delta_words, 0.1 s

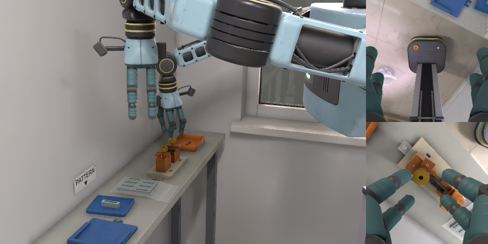R -31 495 1475, 9 99 5, 43 0 -90, 34, tips 19 -25 131, 19 25 131, -19 25 131, -19 -24 131. L -81 258 933, 0 100 0, -8 0 100, 112, tips 19 66 131, 19 -66 131, -19 -66 131, -19 66 131. Base. Camera 618, 0 30 95, 100 -1 0

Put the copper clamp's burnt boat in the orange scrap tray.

R left 5 up 4 near 9 tipaway 8 ccw 24 tipright 11 close 8t500504500i500496500m500496500r500504500 L right 0 tipaway 0 B500500500
